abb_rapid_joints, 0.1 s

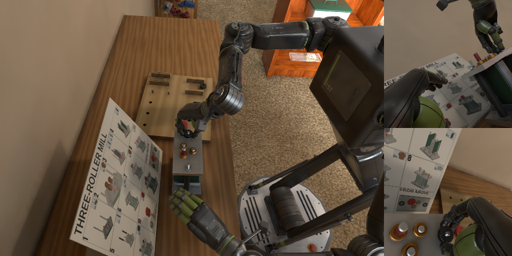R joints 88 7 -91 81 54 -105 114, 551 -19 158, 1 0 -100, 72 -69 1, 20, tips 10 30 123, 25 64 125, 6 66 125, -10 42 57, -22 41 51. L joints 27 41 -26 75 138 -44 -87, 582 207 106, 44 -67 -60, -42 43 -80, 96, tips 15 12 123, 21 -106 124, 4 -106 125, -13 -107 122, -28 -104 102. Torso joints 433. Base. Camera 667 555 839, -14 -65 -74, -99 16 5
T_ROB_R: MoveAbsJ [88.4,6.8,-91.1,80.8,54.3,-104.8,113.7], vmax, fine, tool0;
T_ROB_R: g_MoveTo 19.9;
T_ROB_R: Set_thumb [10.3,30.0,123.2];
T_ROB_R: Set_index [24.7,64.0,125.3];
T_ROB_R: Set_middle [6.2,65.8,125.1];
T_ROB_R: Set_ring [-9.7,41.9,56.7];
T_ROB_R: Set_little [-21.8,41.1,51.4];
T_ROB_L: MoveAbsJ [27.5,40.9,-26.2,74.9,138.1,-44.3,-87.2], vmax, fine, tool0;
T_ROB_L: g_MoveTo 96.0;
T_ROB_L: Set_thumb [15.0,12.0,123.1];
T_ROB_L: Set_index [21.1,-105.7,124.2];
T_ROB_L: Set_middle [4.0,-106.2,125.3];
T_ROB_L: Set_ring [-12.5,-106.9,121.5];
T_ROB_L: Set_little [-28.1,-104.4,102.2];
Set_torso [433.3];
Set_base [0.0,0.0,0.0];

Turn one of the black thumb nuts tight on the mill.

T_ROB_R: MoveAbsJ [88.4,6.9,-91.0,80.9,54.8,-105.6,114.1], vmax, fine, tool0;
T_ROB_R: g_MoveTo 6.4;
T_ROB_R: Set_thumb [11.5,33.0,122.7];
T_ROB_R: Set_index [24.3,62.5,124.7];
T_ROB_R: Set_middle [6.1,64.3,124.6];
T_ROB_R: Set_ring [-9.3,42.5,56.1];
T_ROB_R: Set_little [-21.4,41.1,51.4];
T_ROB_L: MoveAbsJ [27.3,40.9,-26.1,75.1,138.1,-44.3,-87.2], vmax, fine, tool0;
T_ROB_L: Set_thumb [15.0,11.9,123.1];
T_ROB_L: Set_index [21.1,-105.6,124.2];
Set_base [-0.1,0.1,0.0];
